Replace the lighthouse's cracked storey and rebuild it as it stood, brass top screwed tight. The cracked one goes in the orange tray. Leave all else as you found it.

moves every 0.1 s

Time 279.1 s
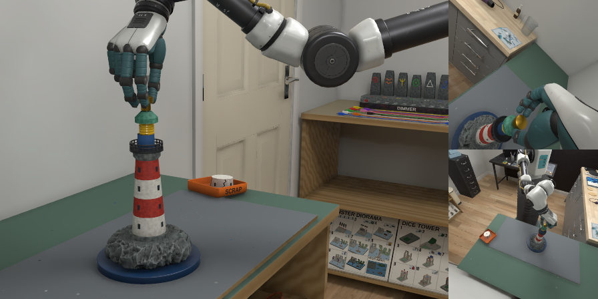C512 R469526477500600500470500404027t515526625i524568626m506568626r490541566l478540559e546509495

R502498500500478500500
R502497499500480500500
R502497499500483500500
R503498499500491500500
R503498499
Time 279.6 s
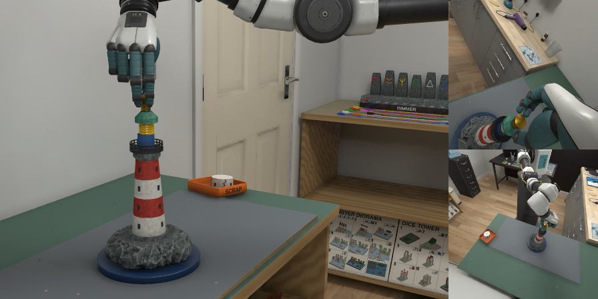C512 R469526477500600500502500400027t515526625i524568626m506568626r490541566l478540559e542492492

hold
hold
Rt500507500i500494500m500494500
R502498499500502500500
R502498499500505500500i500493500m500494500
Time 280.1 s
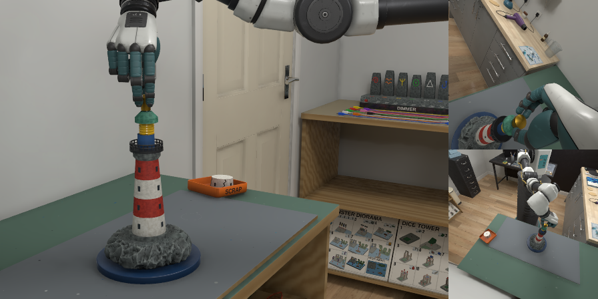C512 R468526477500600500501500400021t515528625i524564626m506564626r490541566l478540559e542493492

R502498499500508500500t500501499i500498499m500494499
R502498499500515500500t500508498i499496499m500497499
R502498499500522500500t502517495i498493498m499494497r500500497l501500498
R503498500500530500500t503524493i498490497m499492496
R503498499500539500500t503519494i499492497m500494497l501500497
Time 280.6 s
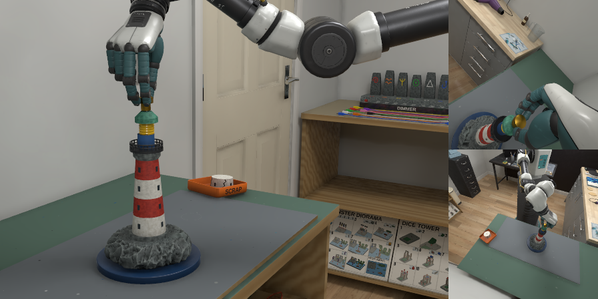C512 R469526477501600500469500405017t514530625i524562626m506562625r490541564l479540558e546509495

R502498499501546500500t504519494i499491497m500493497r500500497
R502498498501552500500t504520493i498489496m500491496l500500498
R502498498500557500500t505522492m499490495r500500497l500500498
R502498498500559501500t505523492i497488496m499489495r500500497l500500498
R502498498501559500500l500501498
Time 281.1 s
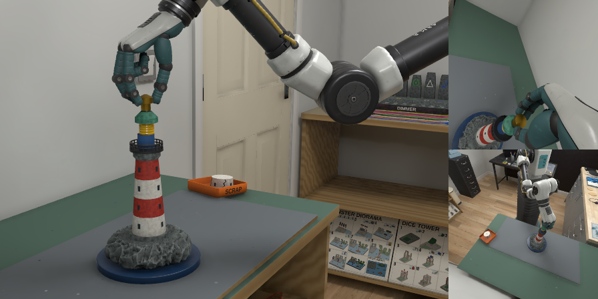C512 R469526477500600499405500470016t514531624i524562626m506562625r490540560l479540554e554526487

R502498498501559500500m500490496r500501497l500501498
R501498498501559500500
R502498499501560499500l500501498
R502498498501558499500r499501498
R501497498502553499500
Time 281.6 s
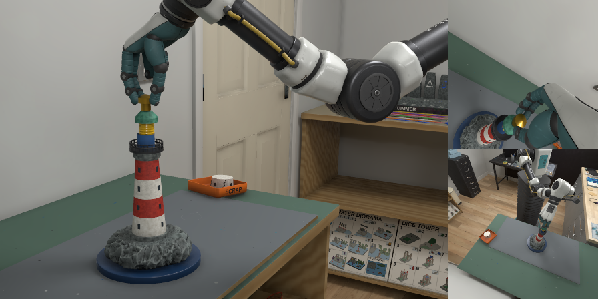C512 R469527477500600498428501569017t514531625i524563626m506562625r490541557l478541552e554520468

R501497498502547499500
R502497499501542500500
R502497499501532500500
R501497499500524500500
R501497499500520500500t504521493m500491496r500501499
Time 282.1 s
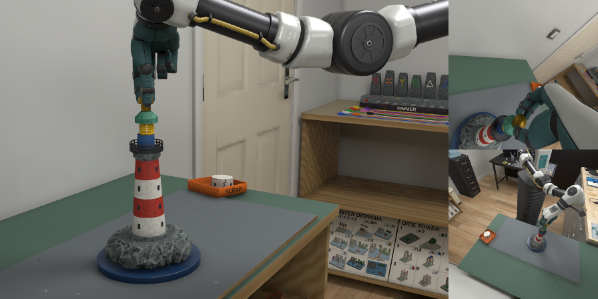C512 R469527477500600500486500599017t514531624i523563626m506562625r490542556l478541551e549502464

R502497499500519500500t504518495i499490497m500493497
R502497499500513500500t505520494i499489497m500492497
Rt505518495
Rt505517495i498490497m500493497
Rt505519494i498489496m499491496
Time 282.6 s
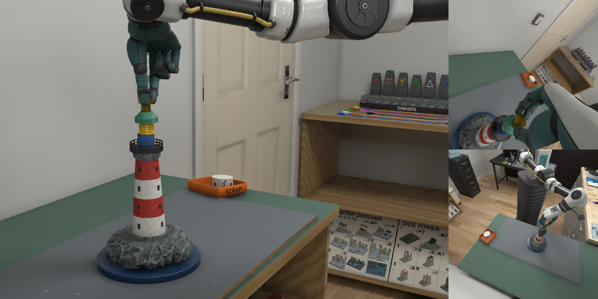C512 R469526477500600500505500600017t514530625i525562626m506563625r490543556l478541551e547491464

R502498499500499500500t504516495i498491497m499493497
R501498499500493500500t501506499i499496499m500497499
R501498499500485500500t500499500i500501500m501501500
R502498499500481500500t500497500i500503500m501503500
R502498499500476500500t500495500i500505500m500505500
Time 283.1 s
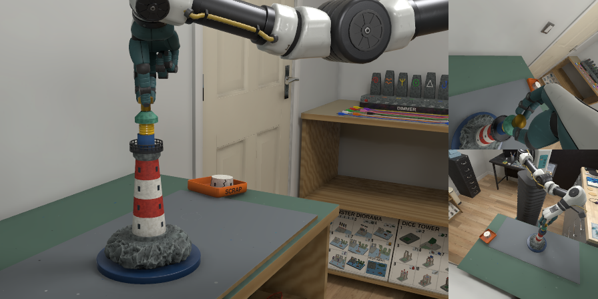C512 R469526477500600500487500599021t514528625i525564626m506564626r490543556l478541551e548501464

R502498499500468500500i500506500m500506500r500499502l501498502
R502499500500463500500i500503500r500498506l500498505
R503499500500458500500t501500500i499501500m500501500r500499504l501498505
R502498500500449500500m500499500r500499507l500499503
R502498500500443500500i499499500l500500502
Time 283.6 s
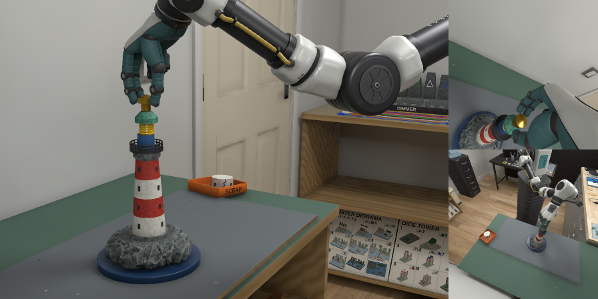C512 R469527477500600499425501566028t515525625i524569626m506569626r490541561l479539556e554521468

R501498500500440500500r500499505l500500502
R501499500500439500500r500500502
R501498500500440500500r500500501l501500502
R502498499500439500500
R502498499499438500500
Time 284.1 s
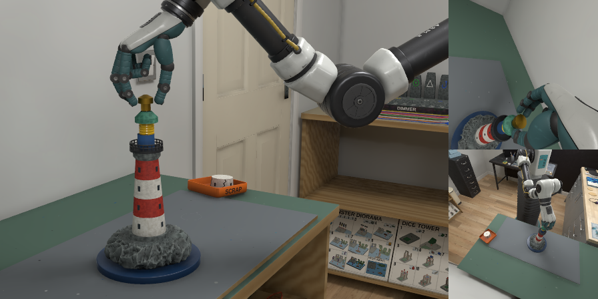C512 R469527477501600501406501465028t515526625i523568626m506568626r490540566l479539559e554526487

R502498499499441500500l500500501
R501497500499446499500
R501497499499452499500
R502497499499461500500
R503498499499472500500
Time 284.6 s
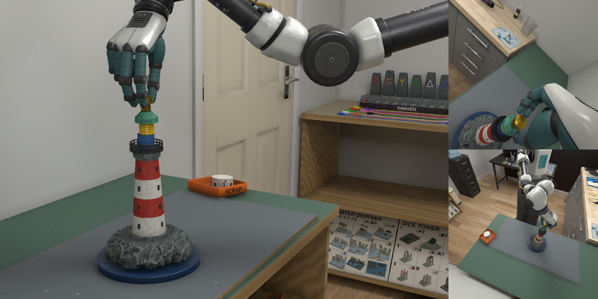C512 R468526477500600501471501404028t515526625i523568626m506568626r490540566l478539559e545508495

R502498500500478500500
R502497500500479500500
R502497499500484500500
hold
hold
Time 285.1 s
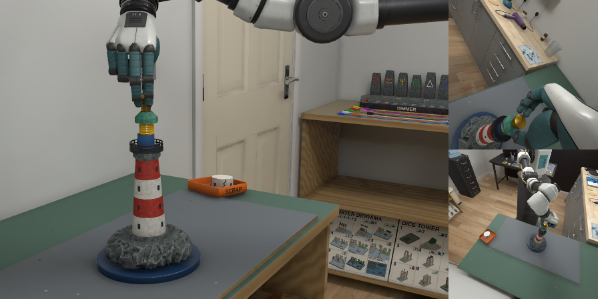C512 R468526477500600500501500400028t515526625i523568626m506568626r490540566l478539559e542492492

hold
R503499500500501500500t500507500i500493500m500494500
R504499499500502500500
R503499499500504500500t500507499i500493499m500494499
R502498499500508500500t500501499i500498499
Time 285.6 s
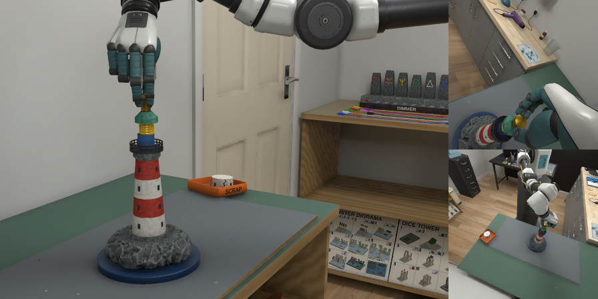C512 R469526477500600500498500400020t514529625i524563626m506564626r490540566l478539559e542495493

R502499499500516500500t501511497i500494498m500496498r500500499l500500499
R503498499500523501500t503520494i499491497m500493497r500500497l501500497
R503498500500532501500t504526491i498488496m499490496
R502498499500540500500r500500497
R502498499500547500500t505524492r500500497l501501497
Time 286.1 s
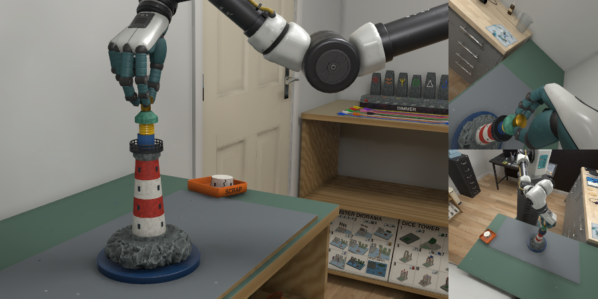C512 R469527477500600500453500412017t514531624i524562625m506563625r490540563l479539557e548515496

R502498498500553500500
R502498498500556500500t505523492r500500497
R502498498500558500500r500500497l500500498
R502498499501559500500
R502498499501560500500
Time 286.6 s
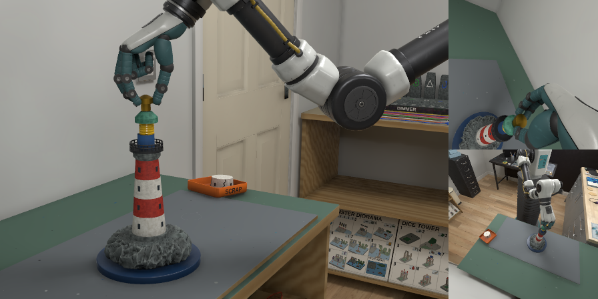C512 R469527477500600499400500493017t514531624i524562625m506563625r490540559l479540553e555527482

R502498499501559500500i498487496r500501498l500501498
R502498499501559499500
R502498499501558499500
R501498499501554499500r499501499l500501499
R501498499501549500500
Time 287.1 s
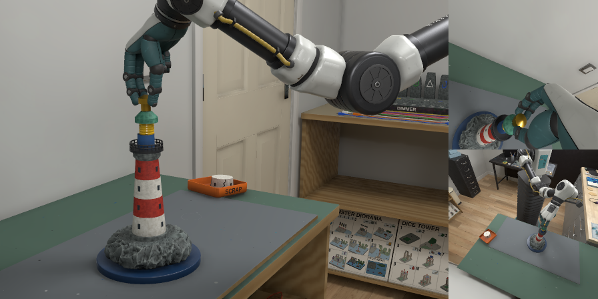C512 R469527477500600499443501582016t514531624i525562626m505562625r490541557l479541551e553517466

R502498499501541500500
R502497499501530500500r500502499
R502498499500523500500
R502498499500521500500
R502497500500518500500
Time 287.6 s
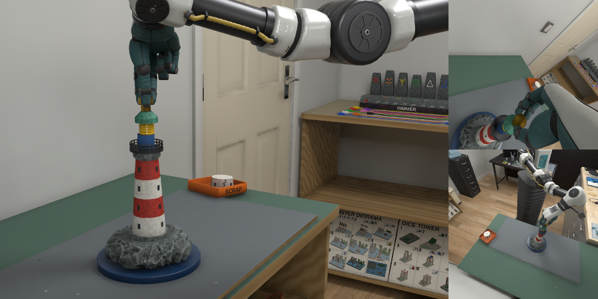C512 R469527477500600500496500600016t514531624i525562626m505562625r490543556l478542551e548497464

R502497500500510500500
hold
hold
hold
hold
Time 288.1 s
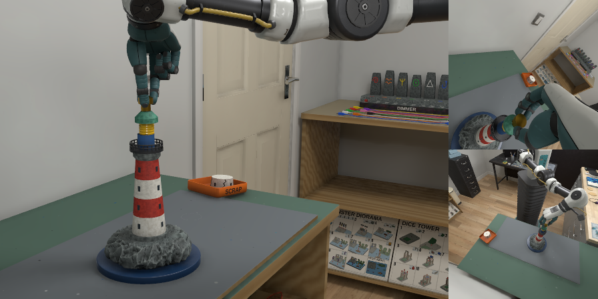C512 R469527477500600500504500600016t514531624i525562626m505562625r490543556l478542551e547491464

R502498499500492500500t503515495i497491497m500494497
R502498499500484500500t501504499i499498499m500498499
R502498500500480500500t500498500i500501500m500502500
R502498499500474500500t500497500i501503500m500504500
R502498499500467500500t499496500i500506500m500506500r500499501l500500501
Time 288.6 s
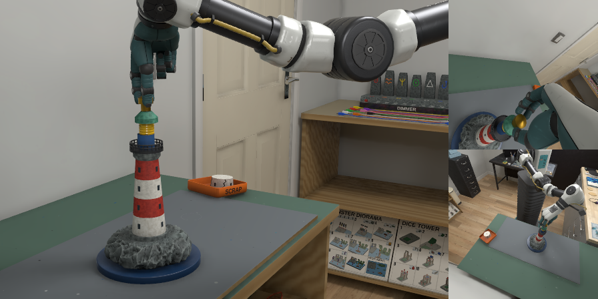C512 R469527477500600500470500596022t515528625i525565626m505565625r490543556l478542551e550506464

R503499499500463500500r500498504l500499503
R502499500500455500500t500498500i499503500m501502501l501497504
R502499500500447500500i499500500m501500500r500499507l500499504
R502498500500442500500r500499505l500499503
R502498500500440500500r500500504l500500502
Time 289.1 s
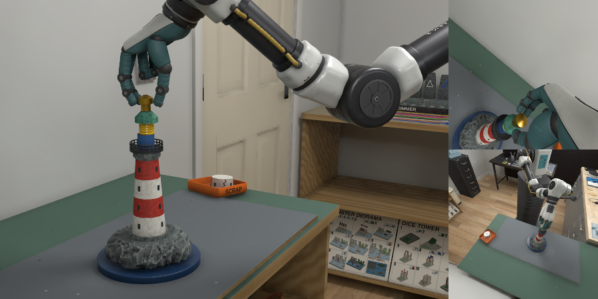C512 R469527477500600500407500536027t514525625i524568626m506568625r490540563l478540556e556524472

R501498500500440500500r500500502
R501498499500439500500r500500502l501500502
R501498499499440500500
R501497499499440500500
R502497499499443499500r500500501l500500502
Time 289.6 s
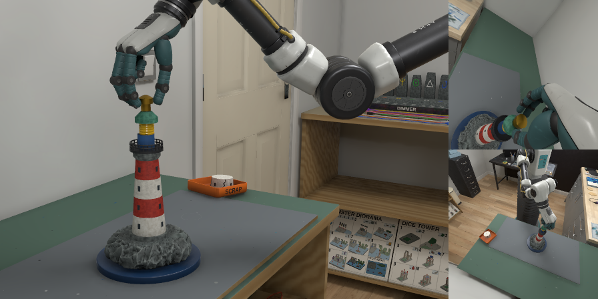C512 R469527477500600501425500434027t515525625i524568626m506568625r490540566l479539558e552523492

R502497499499447499500
R502498499499452499500
R502498499499463500500
R502497500499473500500
R502498500500478500500
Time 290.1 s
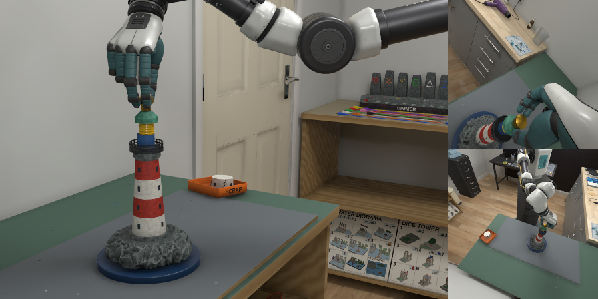C512 R469527477500600500485500401027t515525625i524568626m506568625r490540566l479539559e544504495

R502497499500480500500
R502498499500487500500
hold
R503498499
hold
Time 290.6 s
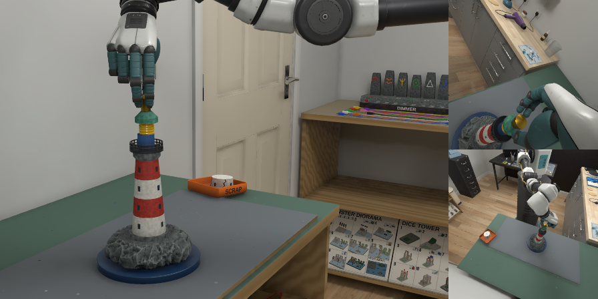C512 R469527477500600500500500400027t515525625i524568626m506568625r490540566l479539559e542493492

hold
Rt500506500i500494500m500495500
R502498499500502500500
R502498499500505500500i500493500
R502498499500508501500t500500499i500493499m500495500
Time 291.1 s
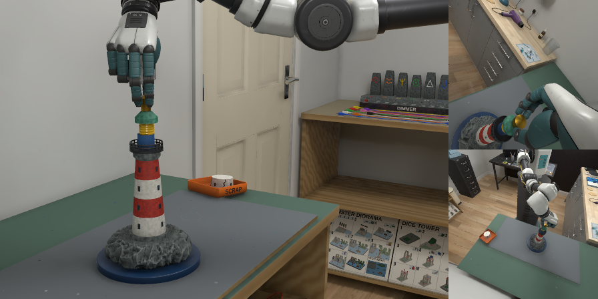C512 R469527477500600500496500400020t514528625i524563626m506564625r490540566l479539559e542495493

R502498499500515501500t501506499i499496499m500498500
R503498499500523500500t502515496i499494498m500495498r500500498l500500498
R502498500500532500500t503524493i498492497m499493496r500500497
R502499499500540500500t504524492i498490496m499492496l501500497
R502498499500546500500t504524492i498488496m499490496r500500497
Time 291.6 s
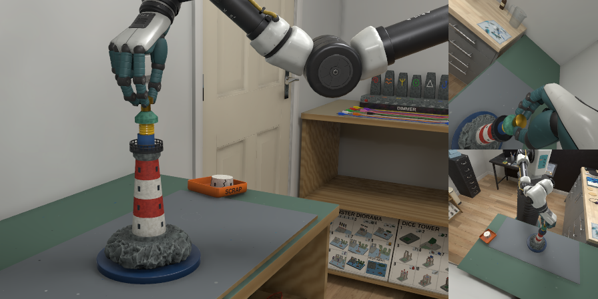C512 R469527477500600500445500417017t514531624i524562626m506563625r490540564l479539557e548515496

R502498498500552500500t504523492m500490496r500500497l501501498
R502498498500557500500l501501498
R502498498500560500500r500500497l500500498
R502498498501559500500l500500498
R502498498501559500500
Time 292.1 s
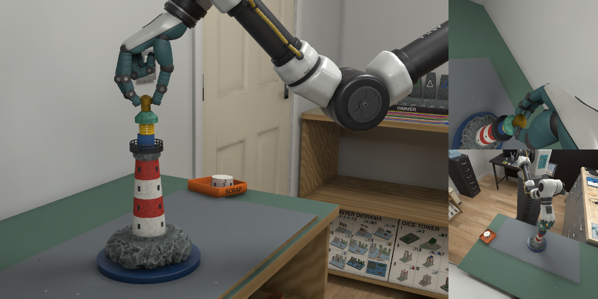C512 R469527477500600499400500504016t514531624i525562626m506563625r490540560l479540554e555527482

R502498498501558500500r500501497l500501498
R502498499501559499500
R502498499501557499500
R502498498501554499500t504522493i497487496r499501498l500501499
R502498498501549500500
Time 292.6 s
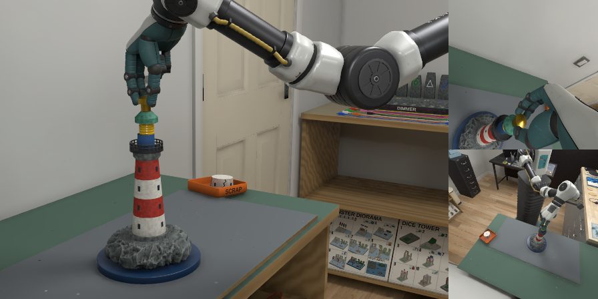C512 R469527477500600499450501587016t514531624i525562626m506563625r490542557l478541552e553517466

R502498499501540500500
R502498499501531500500
R502498499500523499500
R501498499500521500500
R502498499500518500500
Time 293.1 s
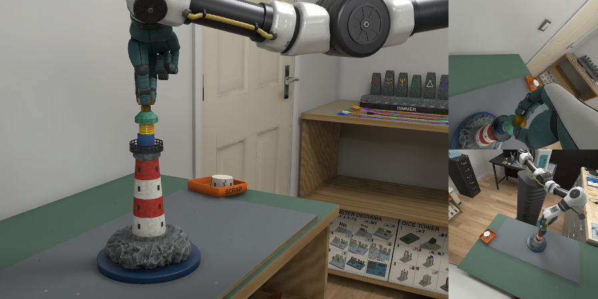C512 R469527477500600500499500600016t514531624i525562626m506563625r490542556l478542551e548497464

R503498499500510500500
hold
hold
R502498499500492500500t504520493r500501500
R503498499500485500500t502509497i499494498m500496498
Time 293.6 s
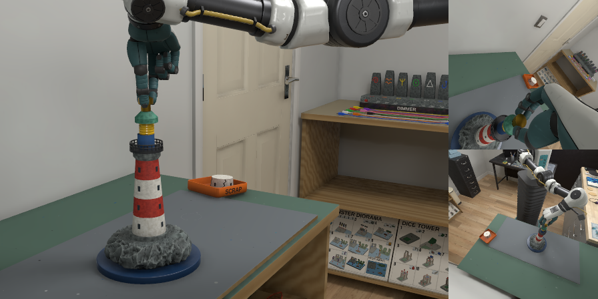C512 R469527477500600500497500600016t515531625i525562626m506562625r490542556l478542551e547493464

R503498499500481500500t500499500i500501500m500501500r500499500
R503498499500476500500t499498500i500502500m500503500r500499500
R502498500500469500500t498496500i500504500m500505500
R502498500500463500500t499494500i499506499m500506500r500499502l500499502
R502498500500457500500t499496500r500499506l500499503
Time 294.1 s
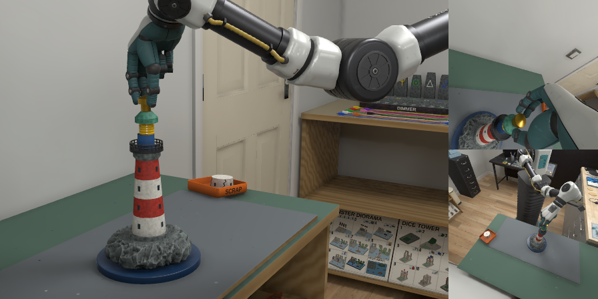C512 R469527477500600500446500584028t515525625i524568626m506569625r490541557l478541552e552514465

R502499500500449500500t500498500i499502499m500501500
R501499501500443500500l501498505
R500498501500441500500t500501500i500499500r500500502l501499504
R500497500500440500500i500499500r500500502l501499504
R501498499500439500500r500500502
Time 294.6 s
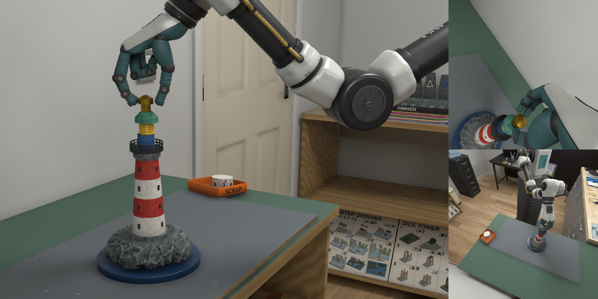C512 R469527477500600501400500497028t515525625i524569625m506569625r490540564l479539558e555527478

R501498499499439500500r500500502
R501498499499440500500r500500502l500500501
R501497499499442500500
R501498499499446499500
R501498499499451499500
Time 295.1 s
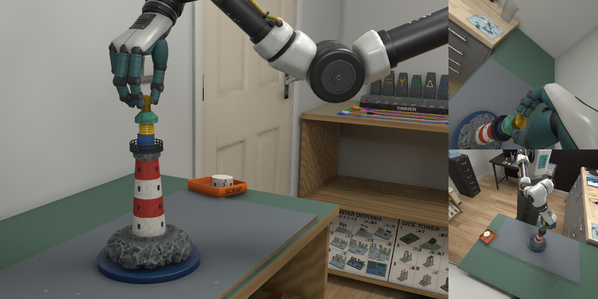C512 R468527477500600501451501413028t515525625i524569625m506569625r490540566l479539559e549517495

R502497499499462499500
R502497499499472500500
R502498499500479500500
R502498500500480500500
R503497500500484500500
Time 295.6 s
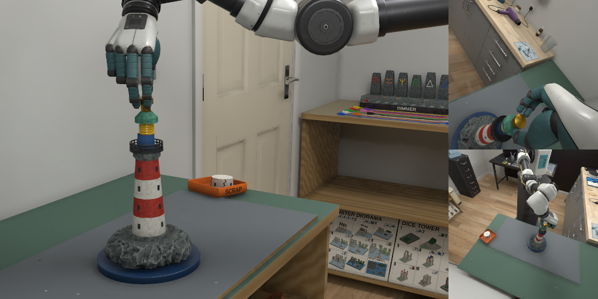C512 R468527477501600500497500400028t515525625i524569625m506569625r490540566l479539559e543497493

R503497499
R503498498500498500500
hold
hold
hold
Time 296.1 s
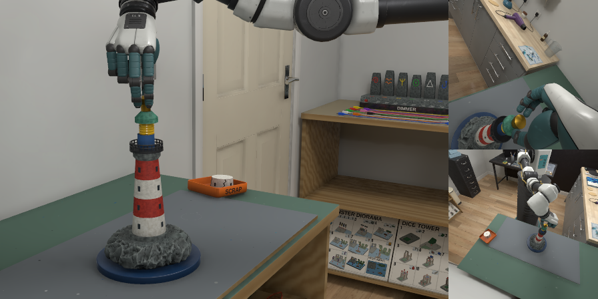C512 R468527477501600500501500400028t515525625i524569625m506569625r490540566l479539559e542492492

R502498499501501501500t500506500i500496500m500495500
R502498500501502501500
R502498500500504500500t500506500i500495500m500495500
R502498499500508500500t500500499i500495500m500495500
R502498499500516500500i499500500m500495500
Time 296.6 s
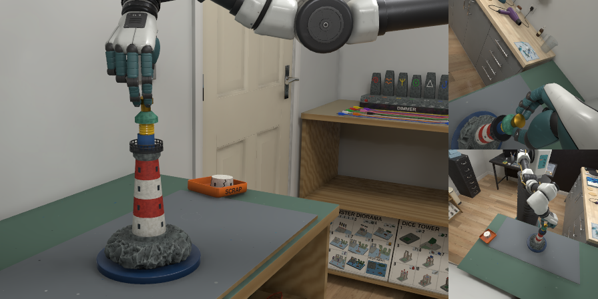C512 R468527477500600501492501400020t514528625i524564626m506562625r490540566l479539559e542496493

R503498499500523500500i500501500m500495500
R503498500500532501500t501503500i500499500m500500499
R503498500500540501500t502515496i499492498m500495497r500500499l500500499
R503499500500546500500t503525492i498487496m499490494r500500497l501500497
R503498499500552500500t504530488i497484494m499485493
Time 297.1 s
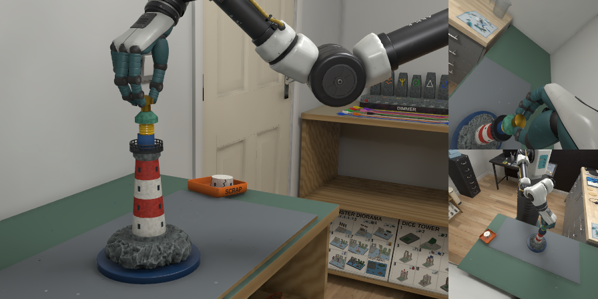C512 R468527477500600501431500428017t514530624i524563625m506561625r490540564l479539558e549518495

R502498499500556500500t505528489r500500497
R502498499500558500500r500500497l501500498
R502498499500558500500l500500498
R502498498501558500500r500500497l500500498
R502498498501559499500r500501497l500500498
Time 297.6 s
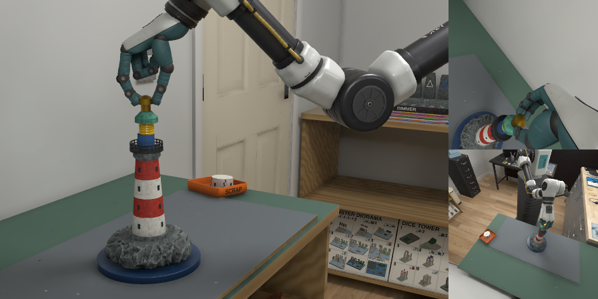C512 R469527477500600499403500523016t514531624i523563625m505561625r490540560l479539555e556527478

R502498498501558499500
R502498498502557500500r500501497l500501498
R502497498502553500500
R502497498501549499500
R502497499500541499500t504527490r500501499l500501499
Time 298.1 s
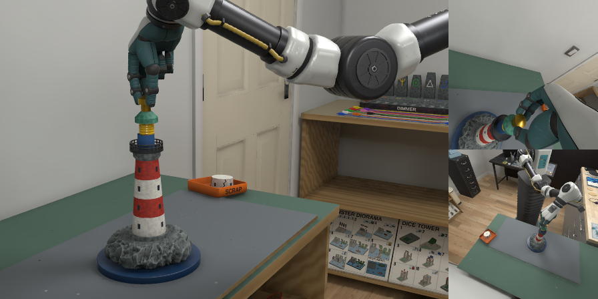C512 R469527477500600499463501593016t514531624i523563625m505561625r490541557l478540552e552513465

R502497499501533500500
R502497498501527500500
R502497498500523500500t503519494i499489497m500490496r499501499l500501499
R502497499500513500500t503520493i499488496
R503497499500504500500t503519494i499489497
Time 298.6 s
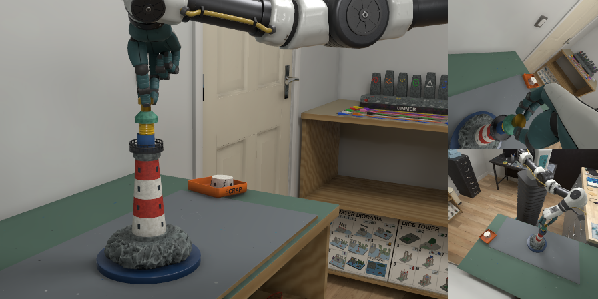C512 R469527477501600500501500600016t514530624i524563625m506561625r490542556l478542551e547494464

Rr500501500
R502498499
hold
hold
R502498499500490501500t502514496i498492497m500493497
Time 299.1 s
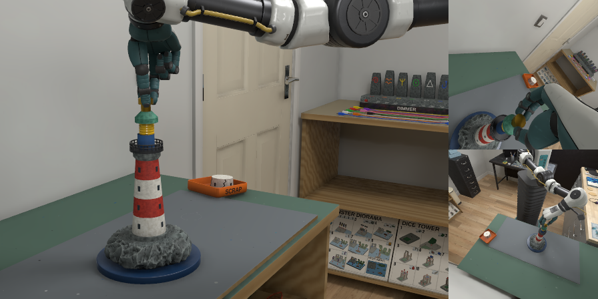C512 R469527477501600500500500600016t514530624i525563626m506561625r490543556l478542551e547493464

R502498499500480500500t501504499i499498499m500498499
R502498499500473500500t500499500i500501500m500501500
R502498499500466500500t499497500i500503500m500503500
R502498500500460500500t499495500i500504500m500505500
R501499500500454500500
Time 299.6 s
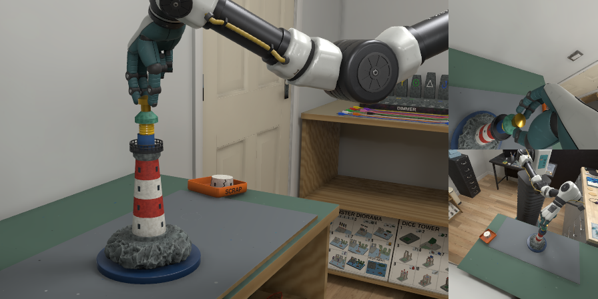C512 R469527477501600500444501583025t514526624i524567626m506565625r490543556l478542551e552514466

R501499500500447500500t500498500
R501499501500442500500t501500500i500501500m500502500r500498503l501498504
R501498501500441500500r500499503l500499503
R501498500500441500500r500498507l501498506
R501498499500440500500t501500500r500499504l500499503
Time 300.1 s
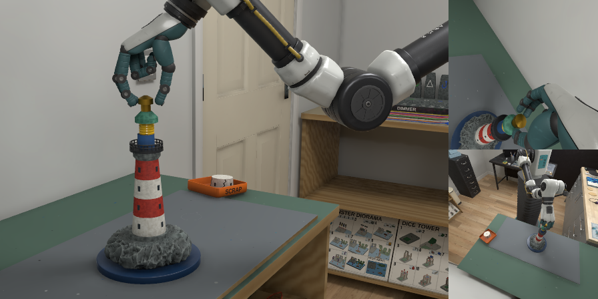C512 R469527477500600501400500493028t514525624i524569626m506568625r490541561l478540555e555527479

R501498499499440500500m501500500l500500503
R501498499499440499500i499500500r500500502l500500502
R501498500499443499500r500500502
R501497499499448500500r500500502
R501498499499453500500r500500502l501500501
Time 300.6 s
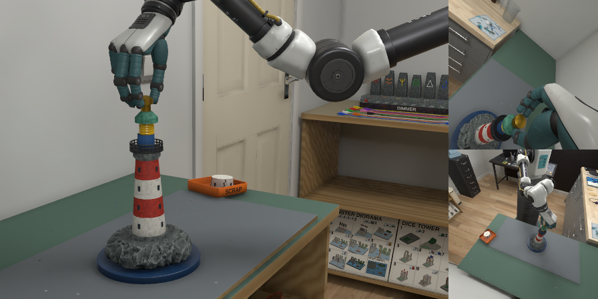C512 R468527477500600501453501412028t515525624i523569626m507568625r490541564l478540558e548516495

R502498499499463499500
R502497499499473499500
R502498499500478500500l500499501
R502498500500479501500
R503498500500486500500
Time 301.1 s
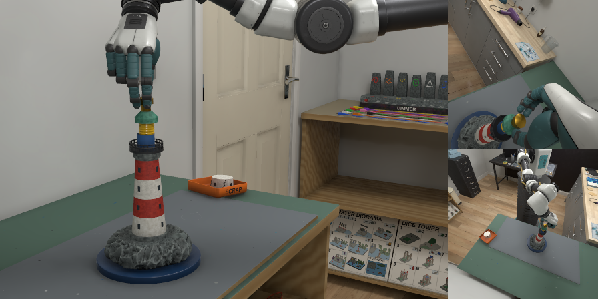C512 R468527477500600500498500400028t515525624i523569626m507568625r490541566l478539560e542496493

R503497499500494500500
hold
hold
Rt500502500i500497500m500497500
Rt500504500i500494500m500495500
R503498499500501500500m500495500
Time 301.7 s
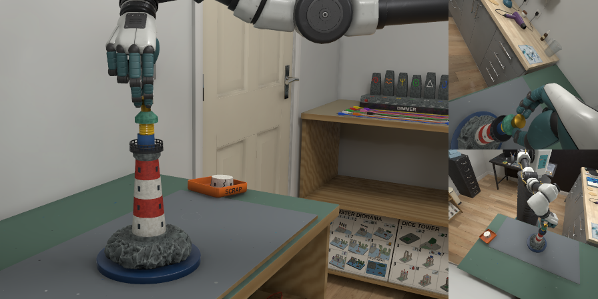C512 R468527477500600500501500400022t515527624i523565626m507564625r490541566l478539560e542492492

Rt500504500i500494500m500495500
R503499499500502500500t500499500i500498500m500495500
R503498499500503500500t500501499i500498499m500499499
R502499499500504500500t501512497i499493498m499495498r500500499l501501499
R502499500500507500500t503524492i499489496m499491495r500500497l501500497
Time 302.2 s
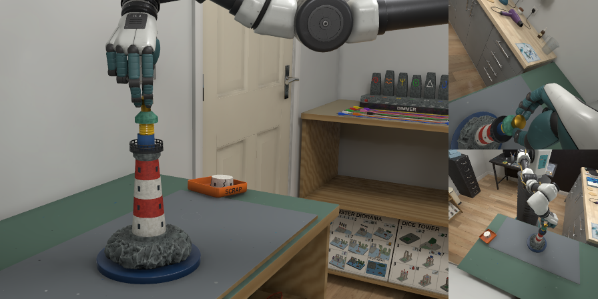C512 R468527477500600500495500400018t515528624i524562626m506561625r490541565l479539559e542496493

R502498500500516500500t503522493
R503498500500524500500t503522493i498489496r500500497l501500497
R503498499500532500500m500491496r500500497l501501497
R503498499500540500500t504522493i497488496
R503498499500548500500t505525491i498486495m499489495r500500497l500500498
